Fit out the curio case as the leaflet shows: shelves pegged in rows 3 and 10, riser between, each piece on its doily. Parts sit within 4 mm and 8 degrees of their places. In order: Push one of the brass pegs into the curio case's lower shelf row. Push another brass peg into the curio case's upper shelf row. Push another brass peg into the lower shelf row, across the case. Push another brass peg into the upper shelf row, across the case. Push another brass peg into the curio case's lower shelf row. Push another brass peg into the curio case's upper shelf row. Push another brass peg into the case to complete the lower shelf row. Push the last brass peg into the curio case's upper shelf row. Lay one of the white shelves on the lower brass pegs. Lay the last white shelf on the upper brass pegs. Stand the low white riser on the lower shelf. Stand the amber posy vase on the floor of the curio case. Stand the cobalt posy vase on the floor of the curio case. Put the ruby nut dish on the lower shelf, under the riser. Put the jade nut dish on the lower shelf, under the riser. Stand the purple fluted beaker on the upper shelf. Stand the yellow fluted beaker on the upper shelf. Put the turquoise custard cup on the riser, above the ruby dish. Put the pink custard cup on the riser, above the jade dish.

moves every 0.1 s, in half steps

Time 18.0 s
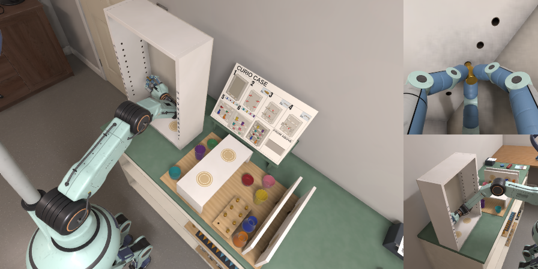C555 R441732495442500581581500558007t500488646i510506646m490506646e446676385

R491500509
R489502510
R491502509
R491500509
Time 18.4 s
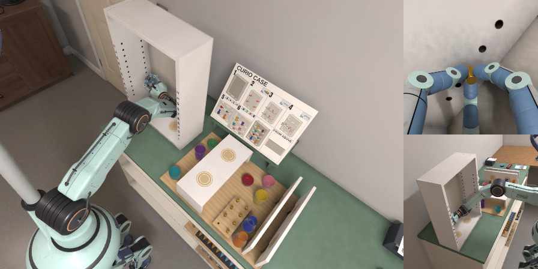C555 R439732497442500581581500558007t500488646i510506646m490505646e445677386

R491500509
R491502509
hold
hold
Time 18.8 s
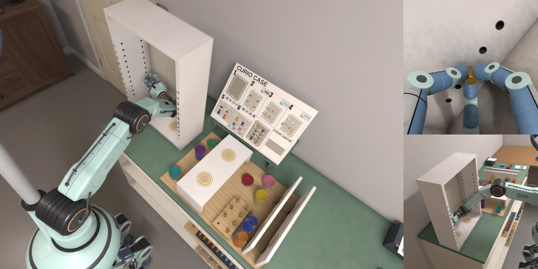C555 R439732498442500581581500558007t500488646i510506646m490506646e444677386

R499502503
hold
hold
hold
R500500500
